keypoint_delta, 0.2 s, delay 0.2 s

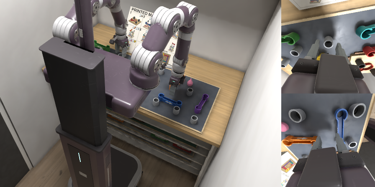R 252 1033 1042, -1 100 -1, -44 -1 -90, 48. L -67 1045 1383, 0 100 -1, 69 0 -72, 56. Base. Camera 1111, 4 72 70, 100 -6 0

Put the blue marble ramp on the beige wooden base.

R476510459502499498498499500 L500500499 B500500500
